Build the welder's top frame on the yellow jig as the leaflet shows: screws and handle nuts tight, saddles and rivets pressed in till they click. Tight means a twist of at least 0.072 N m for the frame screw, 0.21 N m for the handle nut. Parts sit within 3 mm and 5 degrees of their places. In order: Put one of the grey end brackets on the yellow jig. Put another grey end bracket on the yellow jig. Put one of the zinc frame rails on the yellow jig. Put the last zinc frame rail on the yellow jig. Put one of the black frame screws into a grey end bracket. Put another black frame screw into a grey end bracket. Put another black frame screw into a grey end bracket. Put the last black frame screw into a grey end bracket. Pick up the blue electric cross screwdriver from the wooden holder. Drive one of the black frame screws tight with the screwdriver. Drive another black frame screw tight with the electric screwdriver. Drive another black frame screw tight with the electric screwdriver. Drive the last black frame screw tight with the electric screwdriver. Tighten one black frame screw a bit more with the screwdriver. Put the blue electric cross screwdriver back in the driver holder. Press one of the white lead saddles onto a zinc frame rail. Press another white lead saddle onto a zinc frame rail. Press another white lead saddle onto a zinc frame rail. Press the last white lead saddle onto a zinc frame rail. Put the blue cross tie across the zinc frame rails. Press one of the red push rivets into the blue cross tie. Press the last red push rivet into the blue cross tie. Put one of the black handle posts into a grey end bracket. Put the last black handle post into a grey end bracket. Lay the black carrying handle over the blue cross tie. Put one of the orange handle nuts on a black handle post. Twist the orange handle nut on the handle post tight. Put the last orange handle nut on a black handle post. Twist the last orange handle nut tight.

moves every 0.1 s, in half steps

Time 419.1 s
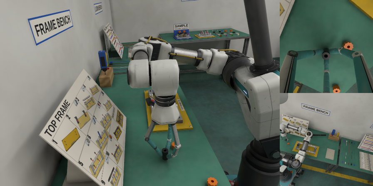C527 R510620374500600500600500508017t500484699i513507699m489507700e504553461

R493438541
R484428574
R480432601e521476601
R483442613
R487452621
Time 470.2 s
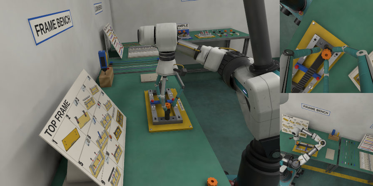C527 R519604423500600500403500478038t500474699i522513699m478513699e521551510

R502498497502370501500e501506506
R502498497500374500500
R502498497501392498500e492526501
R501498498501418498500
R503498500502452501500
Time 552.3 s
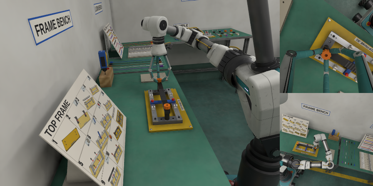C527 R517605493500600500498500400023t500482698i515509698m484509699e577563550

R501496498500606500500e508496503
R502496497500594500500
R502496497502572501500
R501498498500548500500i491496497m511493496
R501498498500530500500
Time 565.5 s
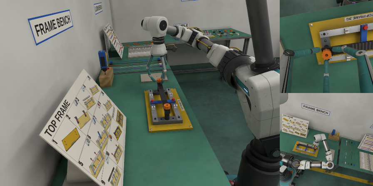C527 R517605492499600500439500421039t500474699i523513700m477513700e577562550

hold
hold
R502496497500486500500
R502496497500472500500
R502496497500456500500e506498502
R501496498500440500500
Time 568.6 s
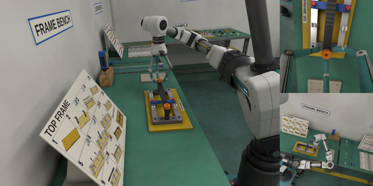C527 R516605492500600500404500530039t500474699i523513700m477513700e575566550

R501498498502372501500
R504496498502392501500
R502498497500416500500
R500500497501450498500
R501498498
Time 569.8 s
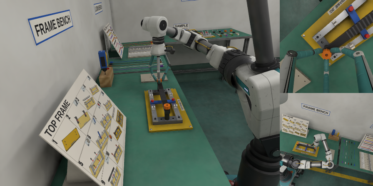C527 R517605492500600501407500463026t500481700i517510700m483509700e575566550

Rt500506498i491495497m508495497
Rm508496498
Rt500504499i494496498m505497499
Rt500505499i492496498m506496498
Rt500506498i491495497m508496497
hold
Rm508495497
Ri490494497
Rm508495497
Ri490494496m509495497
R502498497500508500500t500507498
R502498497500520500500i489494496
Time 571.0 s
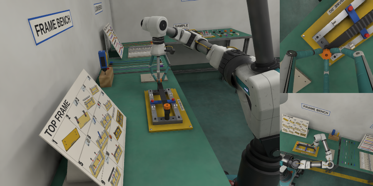C527 R517605492500600500406500465023t500482699i516509699m485509699e575566550

R502498497500534500500m510495497
R502498497500544500500m510494496
R501498498500560500500
R501498498500580500500t500508498i488494496m510493496e509498504
R502498497500596500500
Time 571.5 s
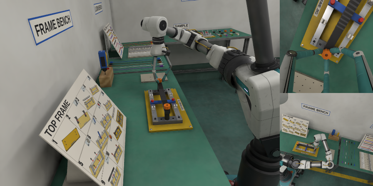C527 R516605492500600500400500509023t500482699i516509699m485509699e575566550

R502498497502604501500
R502498497502606501500i487494496m510492497
R501498498499608502500
R501498498499608502500e510500503
R501498498500608500500
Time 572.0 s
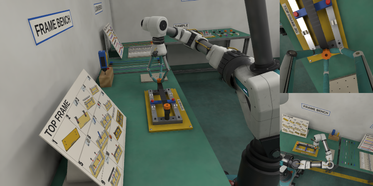C527 R516605492500600500439500579023t500482699i515509699m485508699e576565550

R502498497500608500500
R501498498500608500500
R501498498500608500500e509496501
R501498498500606500500
R502498497502606501500
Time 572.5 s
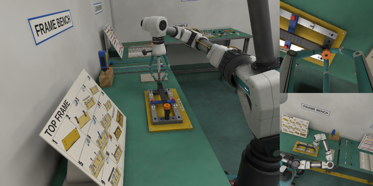C527 R516605493501600500517500599023t500482699i515509699m485508699e576564550

R501500498502608501500
R501498498502608501500
R501498498499608502500
R501498498499608502500
R501498498500608500500e508498503
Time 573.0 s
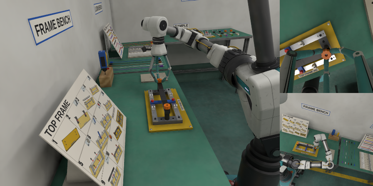C527 R516605493500600500584500554023t500482699i515509699m485508699e576564550

R501498498500608500500
R501498498500606500500i488495496m512493495
R501498498500606500500
R502498497500608500500
R502498497500608500500e504496501
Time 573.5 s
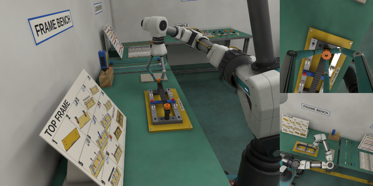C527 R517605493500600499597500474022t500482699i515509699m485509699e577564550

R501498498500608500500
R501498498500608500500
R501498498500608500500
R502498497500606500500
R502496497500606500500
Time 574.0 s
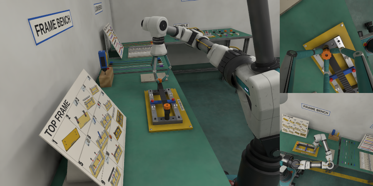C527 R517605493499600499553500415022t500482699i515509699m485509699e577563550

R502496497500608500500e504496501
R501496498500608500500
R502498497500608500500
R502498497500606500500
R501498498500594500500
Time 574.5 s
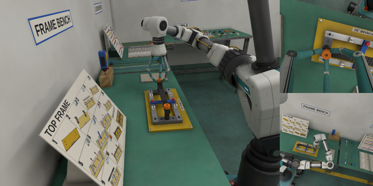C527 R517605492499600500466500406022t500482699i515509699m485509699e577562550

R501498498500572500500
R501498498500548500500
R501498498500530500500
R501496498500518500500m511492496
hold
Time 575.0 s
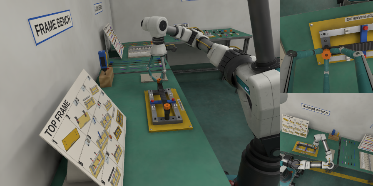C527 R517605492500600500439500421022t500482699i515509699m485509699e577563550

hold
R502498497
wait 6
Rt500504499i494497498m505496498
Rt500501500i500500501m500500501
Rt500499500i501501500m499500500
Rt500498500i501501500m499501500
Rt500498499i502501499m498501499
Rt500497500i502501500
Rt500495500i505503500m495503500
hold
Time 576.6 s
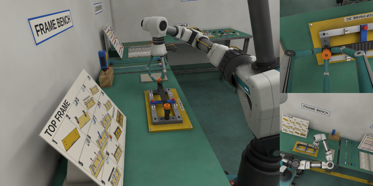C527 R517605492500600500439500421032t500477699i519511699m481511699e577563550

hold
hold
hold
hold
R502498497500486500500e508496503
R502498497500472500500t500499501
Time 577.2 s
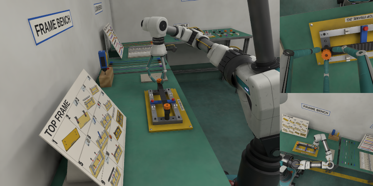C527 R517606492500600500442500418038t500475699i522513699m478513699e577562550

R502496497500456500500
R501496498500440500500
R501496498500414500500
R501496498502392501500
R502498497502378501500
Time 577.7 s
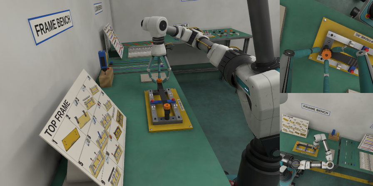C527 R517605493500600500499500400039t500474700i522513699m478513699e577562550

R502498497500372500500e503504502
R502498497500370500500
R501496498500370500500
R502496497500370500500
R502496497500370500500e503504502
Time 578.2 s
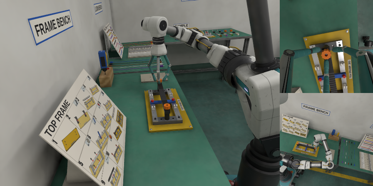C527 R517605493500600499578500437039t500474700i522513699m478513699e577563550

R501498498502370501500
R501496498502368501500
R503498500500368500500
R502498497500370500500e504502501
R502498497500370500500
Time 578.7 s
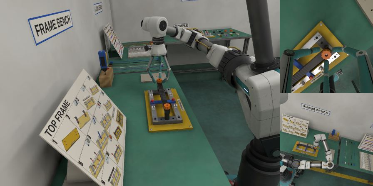C527 R516605493500600500591500541039t500474700i522513699m478513699e576564550

R502496497502370501500
R501498498500370500500
R501500498500370500500
R501498498500370500500
R502496497500370500500e503502502
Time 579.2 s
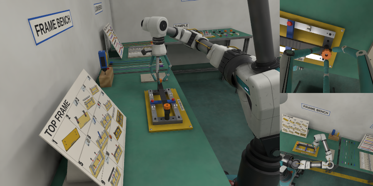C527 R516606493500600500524500597039t500474700i522513699m478513699e576565550

R501496498500370500500
R501496498500370500500
R503498500500368500500
R502498497500368500500e504502501
R502498497500370500500
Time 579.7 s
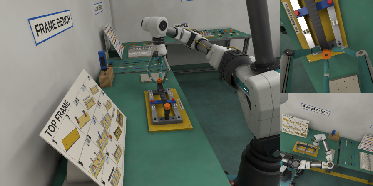C527 R516605492500600500423500564039t500474700i522513699m478513699e576565550

R502496497502370501500
R502498497502370501500
R501500498500372500500
R501498498501392498500
R501496498500416500500
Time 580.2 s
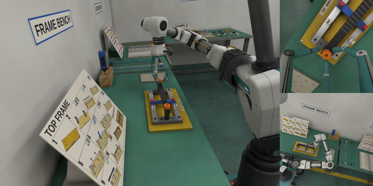C527 R517606492500600500403500477039t500474700i522513699m478513699e575566550

R502496497500450500500
hold
hold
hold
hold
R501498498t500507500i495497500m504498501
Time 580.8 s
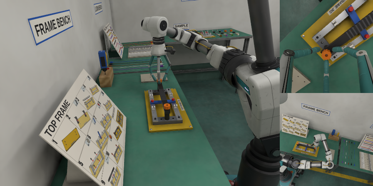C527 R517605492499600500407500462038t500474700i522513699m478513699e575567550

Rt500512500i490494500m509495501
Rt500507499i495497500m505497500
Rt500507498i492495498m508495498
Rt500513495i484490493m515491493
Rt500520493i476486489m523486490
Ri476486489m523487490
R502496497
Ri477485490
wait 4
R502494497
hold
hold
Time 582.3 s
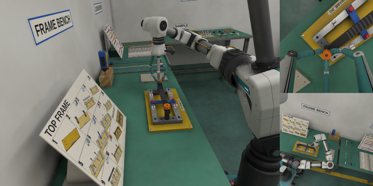C527 R517606492500600500407500463021t500483699i515509699m485509699e575567550

R502496497500514500500e506494502
R502496497500528500500
R502496497500538500500
R502496497502542501500t500519493i476484489m523486490
R502496497502554501500
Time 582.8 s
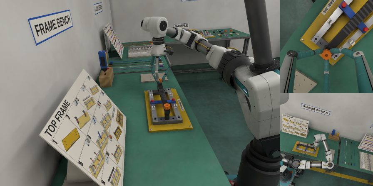C527 R517606492500600500402500482021t500483699i515509699m485509699e576566550

R501496496500570500500
R501496496500580500500
R501496498500582500500
R501496498500582500500
R502496497500584500500t500520493i474483488m524486489e509496501
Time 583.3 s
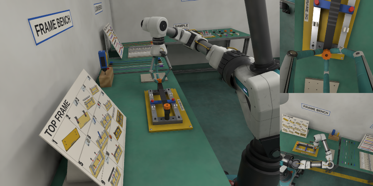C527 R516606492500600501408500539021t500483699i515509699m486509699e575566550

R502496497500584500500
R502496497500584500500
R501496498500584500500
R501496498500584500500
R502496497502584501500
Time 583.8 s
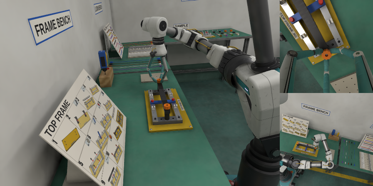C527 R516606492501600500444500583021t500483699i515509699m486509699e576565550

R502496497502584501500
R501496498502584501500
R501496498499584502500e509496501
R501496498499582502500
R501496498500582500500
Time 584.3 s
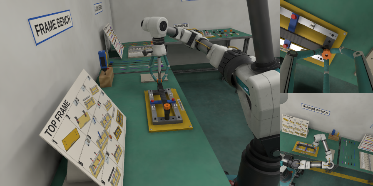C527 R516606493500600500512500599021t500483699i515509699m486509699e576565550

R501496498500584500500m523485490
R502494497500584500500
R502494497500584500500
R501496498500580500500
R501496498500564500500i473483487
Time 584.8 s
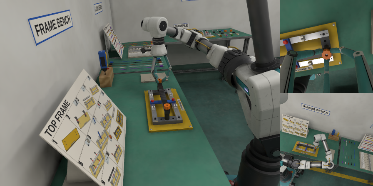C527 R516606493500600500569500572021t500483699i516508699m486509699e576565550

R501494498502544501500
R501494498502528501500e506496502
R503494500500520500500i472485487m521483490
R504494498500512500500
Rt501517494i476489490m517483492
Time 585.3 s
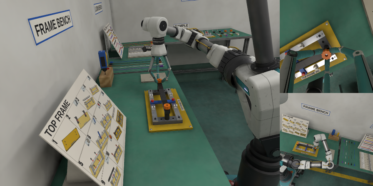C527 R516606493500600500584500554021t500483699i516506699m487510699e577564550

Rt501520493i473488488m519481490
Rt501521493i471488488m520480490
Rt501521493
R501496498500502500500t501524491i468487485m523478487
R501496498500506500500t501526490i465485484m525476486
R502494497500514500500t501526490i465485483
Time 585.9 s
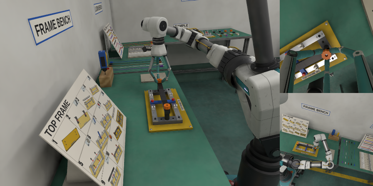C527 R516606493500600500585500553021t500483699i516507699m487510699e576564550

R502494497500524500500t501526490m526475485
R502496497500530500500t501526490i465485483
R502494497500534500500t501526490
R502494497500536500500
R502494497502538501500t501526490i464486483m525474485
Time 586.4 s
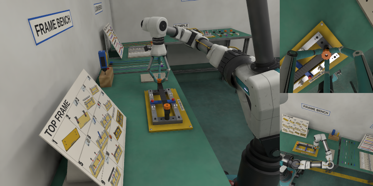C527 R516606493500600500594500533021t500483699i516507698m487510699e576564550

R502494497502538501500
R502494497500536500500
R502494497500534500500t501526490i464487483m525473485
R502494497500530500500
R502494497500524500500t501526490i463488483m524472485
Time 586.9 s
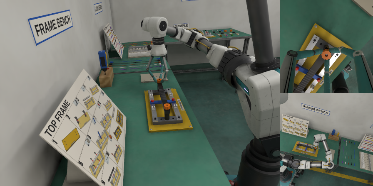C527 R516606493500600500600500507021t500483699i516506698m487510699e576564550

R502494497500516500500
hold
hold
Rt501526490i462489483m523471485
hold
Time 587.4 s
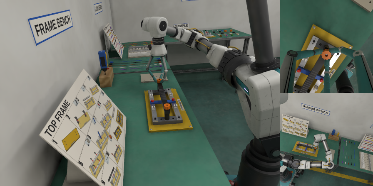C527 R516606493500600500600500500021t500483699i515506698m487510699e576564550

hold
R502494497500506500500t501526490i462490483m523470485
R502494497500512500500
R502494497500520500500
R502494497502526501500
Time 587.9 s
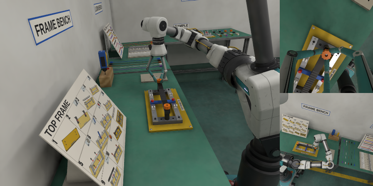C527 R516606493500600500600500497021t500483699i515507698m486510699e576564550

R502494497502530501500t501526490m522469485e508496503
R502494497500530500500
R502494497500530500500t501526490i461491483m522468485
R502494497500530500500t501526490i461492483
R502494497500532500500t501526490m522467484
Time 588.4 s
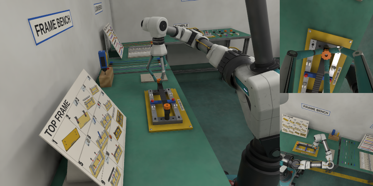C527 R517606493500600500597500474020t500483699i515506698m486510699e577563550

R502496497500532500500t501526490
R502496497500526500500t501526490i461493483
R502494497500520500500t501526490m521466484
R502494497500514500500t501526490i461494483
Rt501526490m521465484
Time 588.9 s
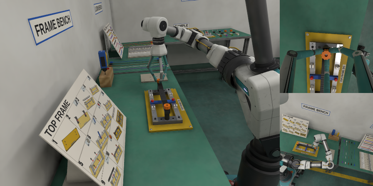C527 R517606493500600500591500459020t500483699i515506698m486510699e577563550

Rt501526490i461495483
Rt501526490m521464484
Rt501526490
Rt501526490i460496483
R501494496502506501500t501526490
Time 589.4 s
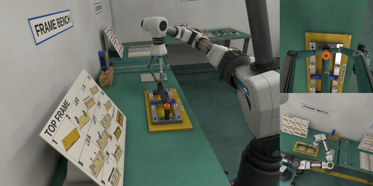C527 R517606493500600500590500457020t500483699i515506698m486510699e577563550

R501494496502512501500t501526490
R501494496500518500500t501526490i460496483
R502496497500524500500t502526490
R502496497500528500500t502526490i460497482
R502494497500528500500t502526490i459497483
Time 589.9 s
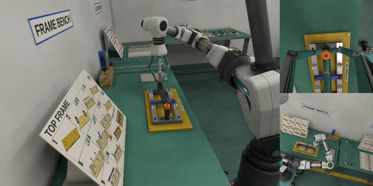C527 R517606493500600500585500447020t500483699i514506698m486510699e577563550

R501494496500528500500t502525490i459498483
R501496496500528500500t502525490m521464483
R501496496500524500500t502525490i459499483
R501494496500520500500t502525491
Rt502525491
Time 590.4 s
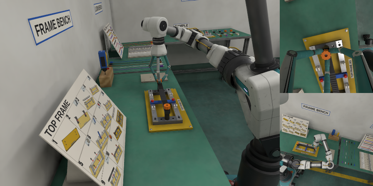C527 R517606493500600499574500433020t500483698i514506698m487511699e577563550

Rt502525491i459500483
Rt502525491
Rt502525491
R500496497502504501500t502525491
Rt502525491
Rt502525491
Rt501519493i470494488m520475488
Rt500507498i489500497m506491497
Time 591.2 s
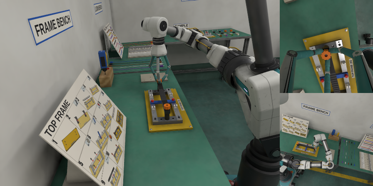C527 R517606493500600500573500432021t500483698i515505698m487512699e576563550

R501494496500504500500t500499500i500501500m499500500
Rt500498500i500502500m498500500
R502496497t500498500i500502500m497499500
Rt500498500i500502500m497500500
Rt500495500i504504500m494502500
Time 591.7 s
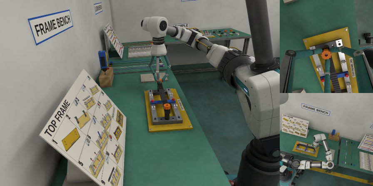C527 R517606493500600500572500431028t500480699i518507699m484513699e576563550

Rt500489500i510509500m489504500
Rm490503500
Ri506505500m494501500
Rt500498501
hold
Rm499500500
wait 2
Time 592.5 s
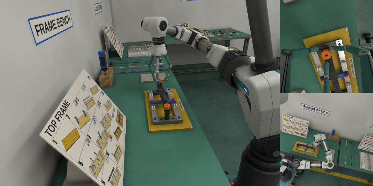C527 R517606493500600500572500431050t500468700i528516699m473516699e576563550

R501488498t500494500i505503501m495503501
R502478497t500489500i510506501m490505501
R503466495t500484500i513508500m486508500
R504456491499498502500t500483500i515509500m485508500e497484498
R507450480496496502500t500483500i515509500m485509500
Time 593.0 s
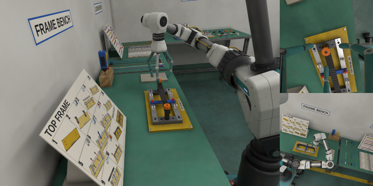C527 R517600492499600499572500431089t500448700i544525700m456525700e575562549

R510448468494494501500t500483500i515509500m485509500
R512448459493492503500t500484500i515509500m485509500
R511448456492492501500t500483500i515509500m484509500
R515444454493492503500t500483500i515509500m485509500
R519440452493490503500t500483499i515509499m485509499
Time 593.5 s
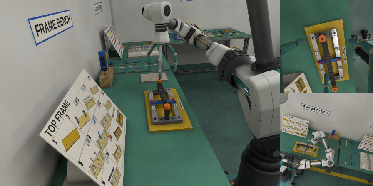C527 R519588483498600494576498436146t500420700i568540700m432540700e571557547

R520438451493490503500t500484499i515508499m485508499
R520438451492488501500t500486500i513507500m487507500
R520438451492488501500m492504500e485470487
R520442451493490503500
R518450457493492503500
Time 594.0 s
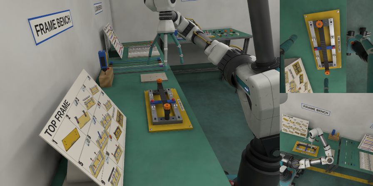C527 R523575472496599488582496442175t500403700i584548700m416548700e566549544

R514462466494494501500
R507478480
R504488491499498502500
hold
hold
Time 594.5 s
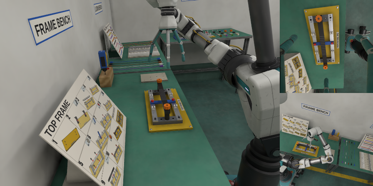C527 R524572469496599486583496444175t500403700i584548700m416548700e564547542

hold
hold
hold
hold
R502500497
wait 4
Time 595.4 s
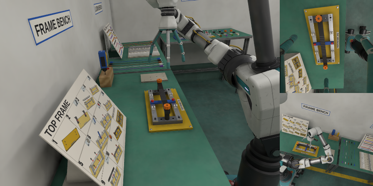C527 R524572469496599486583496444175t500403700i584548700m416548700e564547543

hold
hold
hold
hold
hold
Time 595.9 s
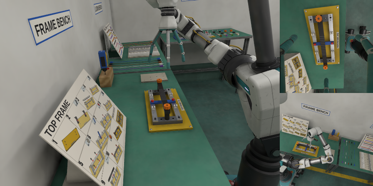C527 R524572469496599486583496444175t500403700i584548700m416548700e564547543

done
